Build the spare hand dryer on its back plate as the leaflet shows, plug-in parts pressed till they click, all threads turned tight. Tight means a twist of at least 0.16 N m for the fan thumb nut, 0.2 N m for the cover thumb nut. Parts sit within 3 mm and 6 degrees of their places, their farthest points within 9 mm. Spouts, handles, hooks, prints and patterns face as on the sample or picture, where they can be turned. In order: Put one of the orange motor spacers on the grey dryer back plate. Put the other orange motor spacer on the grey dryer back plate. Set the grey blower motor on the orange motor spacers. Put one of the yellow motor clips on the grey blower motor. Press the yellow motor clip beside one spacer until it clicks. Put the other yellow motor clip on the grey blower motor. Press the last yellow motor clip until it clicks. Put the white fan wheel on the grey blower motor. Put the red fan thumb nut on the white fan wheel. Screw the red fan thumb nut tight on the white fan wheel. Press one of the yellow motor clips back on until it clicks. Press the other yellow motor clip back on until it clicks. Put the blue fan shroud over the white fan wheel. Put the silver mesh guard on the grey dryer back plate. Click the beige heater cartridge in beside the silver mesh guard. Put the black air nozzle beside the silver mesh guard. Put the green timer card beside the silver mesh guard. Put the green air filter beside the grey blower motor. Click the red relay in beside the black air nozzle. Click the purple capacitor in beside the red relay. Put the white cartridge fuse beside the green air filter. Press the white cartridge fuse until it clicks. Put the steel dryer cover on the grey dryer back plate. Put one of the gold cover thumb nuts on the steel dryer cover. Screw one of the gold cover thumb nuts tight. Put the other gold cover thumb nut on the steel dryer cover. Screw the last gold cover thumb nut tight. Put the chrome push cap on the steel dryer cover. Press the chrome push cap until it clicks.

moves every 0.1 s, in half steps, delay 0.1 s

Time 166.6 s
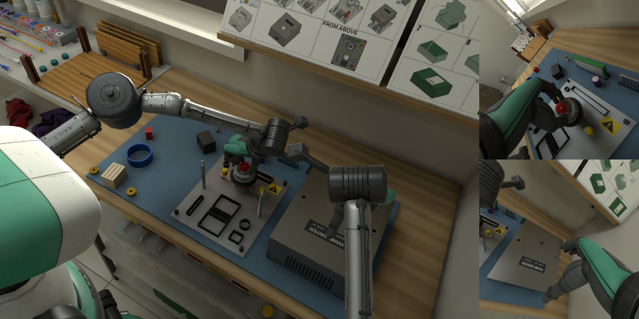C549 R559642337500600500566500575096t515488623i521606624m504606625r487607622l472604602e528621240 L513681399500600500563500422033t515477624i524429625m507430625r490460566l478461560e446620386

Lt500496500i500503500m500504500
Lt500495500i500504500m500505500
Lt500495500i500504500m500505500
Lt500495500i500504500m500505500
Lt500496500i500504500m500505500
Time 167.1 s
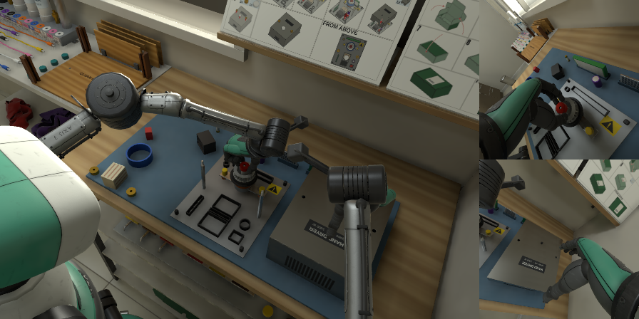C549 R559642337500600500566500575096t515488623i521606624m504606625r487607622l472604602e528621240 L513681399500600500562500422023t515473624i524434625m507435625r490460566l478461560e446620386

Lt500501500i500504500m500505500
Lt500501500i500505500m499500500
Li500505500
Lt500498500i500501500m500502499
Lt501490498i499502499m500506498r500500499l501499499
Lt501487497i499504498m500507498r500500497l501499497
hold
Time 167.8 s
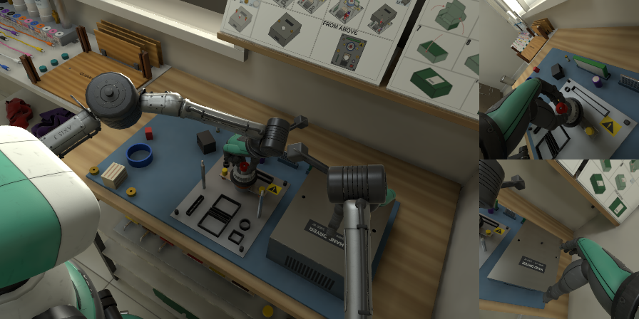C549 R559642338500600500566500575096t515488623i521606624m504606625r487607622l472604602e528621240 L513681399500600500562500422020t515473625i524438626m506437626r490460566l478461560e446620386

Lt501487496i499506498m500507497r500500497
L500504500t501486496m500508497r500500497l501500498
L500506500500506500500l501500498
L499506499500526500500t501486496i499507498r500500497l500500498
L499504499499552501500t501484495m499509496r500500497l500500498
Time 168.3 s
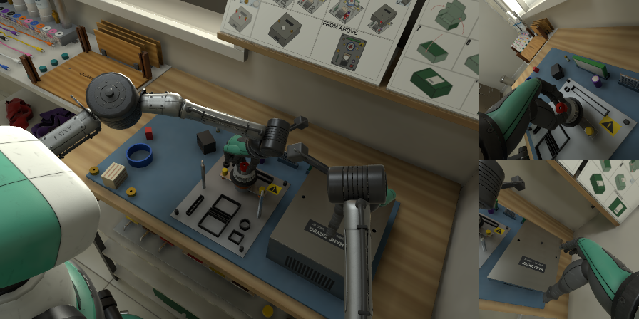C549 R559642337500600500566500575096t515488623i521606624m504606625r487607622l472604602e528621240 L513681399500600501559500419017t515471624i524438625m507438625r490460561l479460555e444619387

L500504500499574501500t501482494i498509497m499510496l500500498e451472535
L499506501500588500500t501481494r500499497l500499498
L497504500500596500500l500499498e429476548
L497504500499598501500
L497504500499596501500r499499499l500499499e424490545
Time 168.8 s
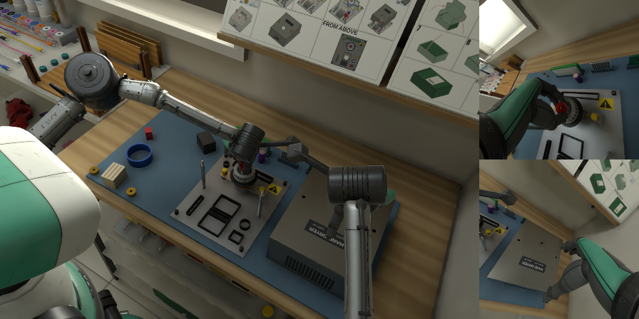C549 R559642337500600500566500575096t515488623i521606624m504606625r487607622l472604602e528621240 L513681399500600501492501400017t516471624i524438625m506438625r491459557l479459552e429613398

L496504501499596499500
L496504501499596499500
L496504501500596500500t500481494r500499499l500499499e427522539
L496504501499598501500
L497504503497596500500
